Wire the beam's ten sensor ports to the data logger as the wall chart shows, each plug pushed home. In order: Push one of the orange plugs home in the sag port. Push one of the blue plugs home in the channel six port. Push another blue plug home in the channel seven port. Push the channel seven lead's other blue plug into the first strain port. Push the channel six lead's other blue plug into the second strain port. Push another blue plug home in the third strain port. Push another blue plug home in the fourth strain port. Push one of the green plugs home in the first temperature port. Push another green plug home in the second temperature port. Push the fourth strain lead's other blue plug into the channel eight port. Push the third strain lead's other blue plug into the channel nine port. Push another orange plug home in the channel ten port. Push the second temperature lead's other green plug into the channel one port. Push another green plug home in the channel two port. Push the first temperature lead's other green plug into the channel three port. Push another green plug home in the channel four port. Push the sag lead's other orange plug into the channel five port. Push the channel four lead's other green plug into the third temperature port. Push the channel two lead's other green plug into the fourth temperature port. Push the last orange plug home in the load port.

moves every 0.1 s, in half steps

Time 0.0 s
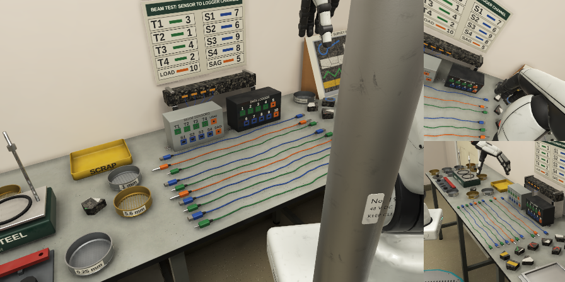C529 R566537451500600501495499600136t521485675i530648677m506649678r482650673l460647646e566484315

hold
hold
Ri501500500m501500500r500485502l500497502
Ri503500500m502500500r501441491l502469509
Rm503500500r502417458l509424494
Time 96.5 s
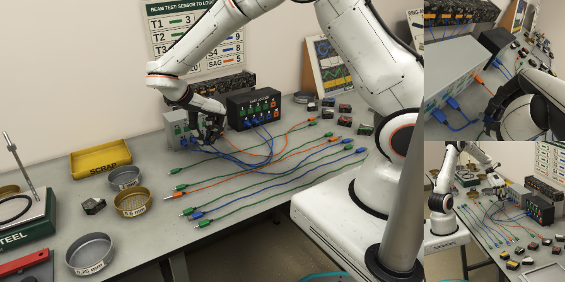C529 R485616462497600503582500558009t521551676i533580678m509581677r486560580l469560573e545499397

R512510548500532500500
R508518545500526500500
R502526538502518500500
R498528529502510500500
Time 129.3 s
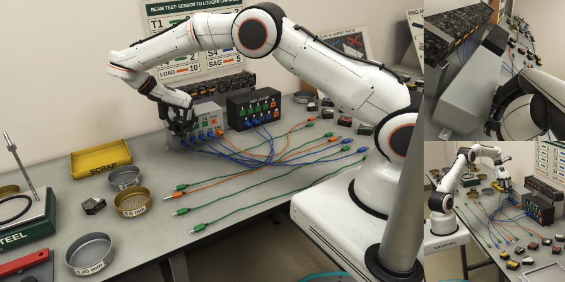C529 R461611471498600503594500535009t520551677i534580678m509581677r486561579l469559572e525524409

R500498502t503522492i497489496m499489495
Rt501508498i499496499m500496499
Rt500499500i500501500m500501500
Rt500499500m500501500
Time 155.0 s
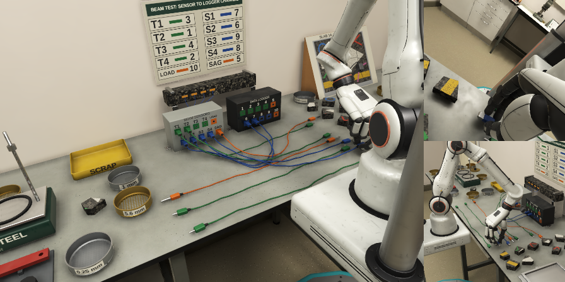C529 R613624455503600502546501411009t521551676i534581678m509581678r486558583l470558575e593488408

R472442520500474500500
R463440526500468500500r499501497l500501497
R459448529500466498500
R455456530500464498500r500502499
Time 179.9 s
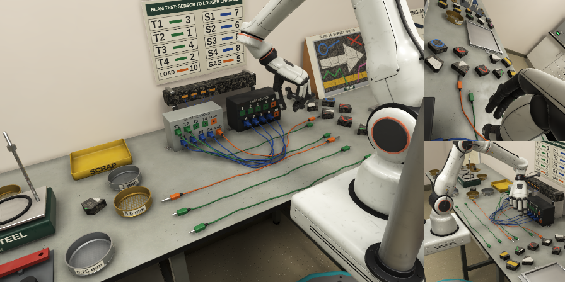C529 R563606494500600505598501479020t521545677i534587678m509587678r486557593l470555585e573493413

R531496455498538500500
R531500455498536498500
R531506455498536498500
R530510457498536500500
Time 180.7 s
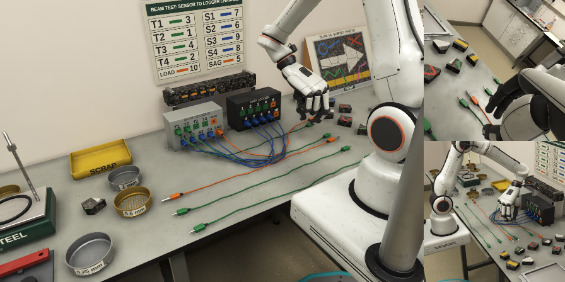C529 R576611476502600503572501431020t521545677i534587678m509587678r486557593l470555585e578491412

R527526462498536500500
R527526464498534500500
R524524466498532500500
R517520472498526500500
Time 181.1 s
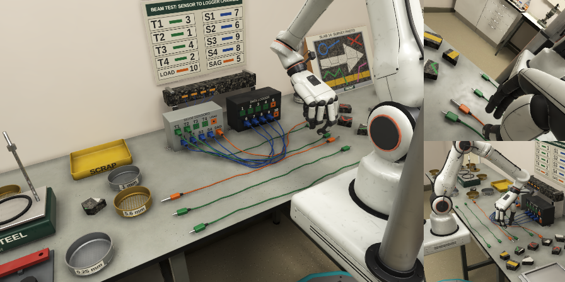C529 R581617469503600502552500415020t521545677i534587678m509587678r486557593l470555585e581491413

R512514481500516500500
R506506491500508500500
hold
hold
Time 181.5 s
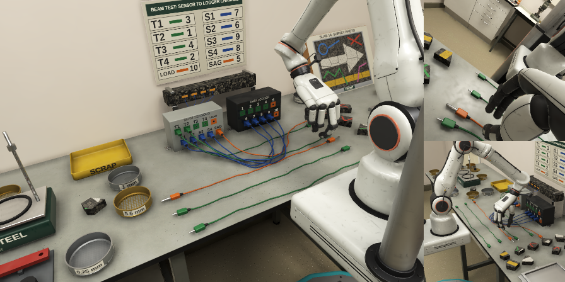C529 R582618467503600502548500412020t521545677i534587678m509587678r486557593l470555585e582491414

hold
hold
hold
R502498498
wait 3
R510512500
R521526502
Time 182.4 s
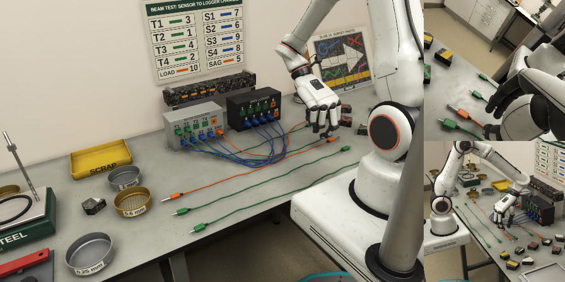C529 R584620467503600502548500412020t521545677i534587678m509587678r486557593l470555585e582491414

R525534503
R523534503
R515530501
R508526500
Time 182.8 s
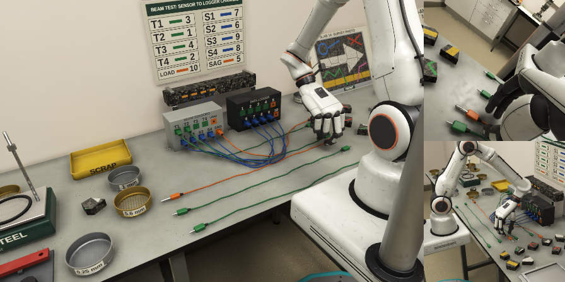C529 R588627468503600501548500412020t521545677i534587678m509587678r486557593l470555585e583494419

R509516506
R514508516
R518502519
R522500518
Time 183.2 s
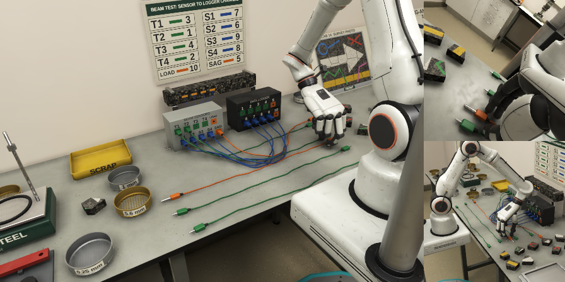C529 R591629472503600501548500412020t521545677i534587678m509587678r486557593l470555585e583496422

R524498515
R522500510
R516502507
R507504505t501501500
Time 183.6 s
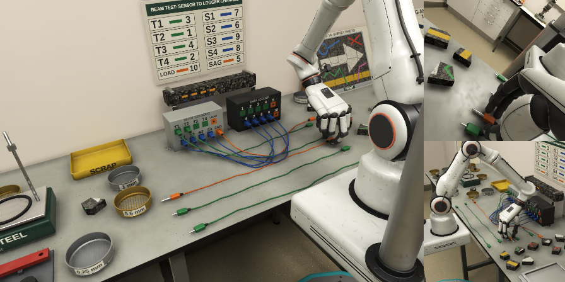C529 R595630474503600501548500412020t520546677i534587678m509587678r486557593l470555585e585496423

R502504502
Rt502500500
hold
Rt503499500
Rt502503500i500497500m500497500
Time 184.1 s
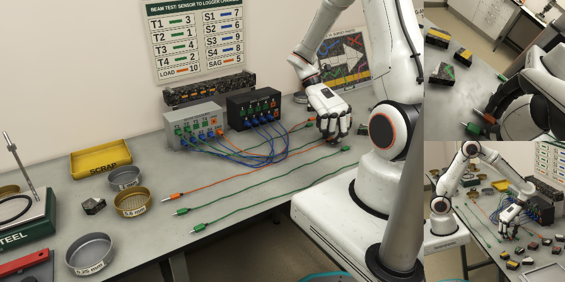C529 R595630474503600502548500412019t520547676i534587678m509587678r486557593l470555585e585496424

Rt501505500i500495500m500495500
Ri500495500m500495500
Rt501506500i500495500m500495500
Rt501502500i499499500m500499500
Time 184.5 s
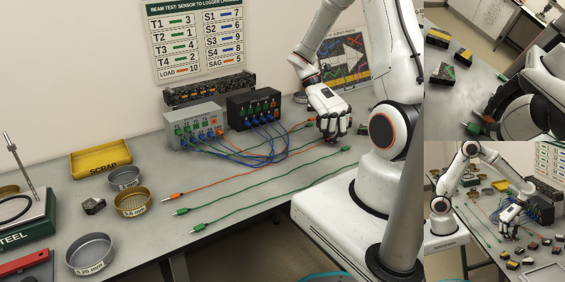C529 R595630474503600502548500412012t520549677i534582679m509582678r486557593l470555585e585496423

Rt502514496i498494498m499494497r500500498l500500498
Rt503526492i497488496m499488495r500500496l500500496
Rt505533487i497484494m499484493r500500496l501501496
Rr500500496l501501496
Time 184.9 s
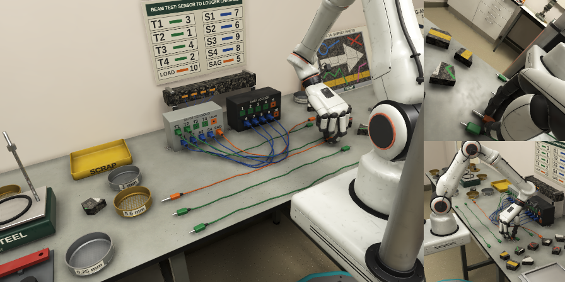C529 R595630474503600502548501412009t520551677i533581678m509581678r486557589l470556581e585496423

R501500496r500500496l501501496
R502492498r500501496
R500478498500498500500t504531488r500501496l500501497
R496466501500494500500r500501496l500501497
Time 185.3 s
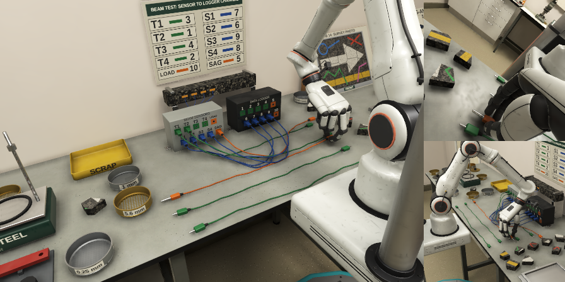C529 R595627474503600502549500413009t520551677i533581678m509581678r486558584l470557576e585496422

R491456508500482500500
R485450515500472500500r499501497l500501497
R481454516500466500500
R481460518500464500500r499502498l500501498
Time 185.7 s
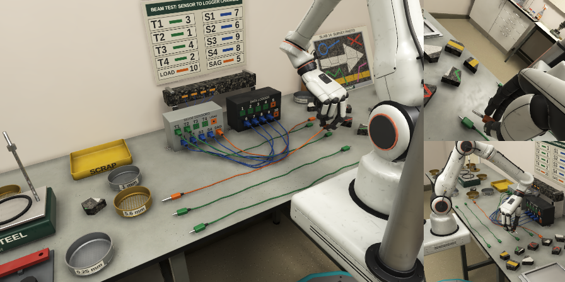C529 R591617478502600502567501426009t520551677i533581678m509581678r486558580l469559573e584492416

R481464518500464500500
R481464518500464498500
R479468519502464498500r500502499
R478472521502464500500
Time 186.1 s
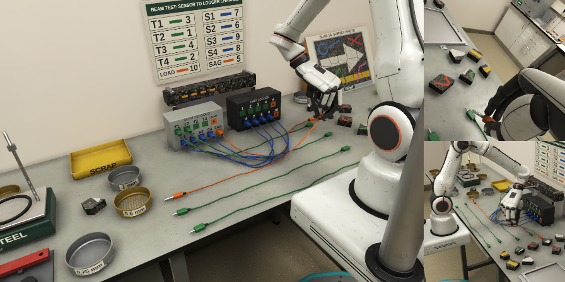C529 R587609482502600503585500447009t520551677i533581678m509581678r486561579l469559572e582490411

R478476523500464500500
R479478525500464500500
R473486526502464500500
R473492526502464500500
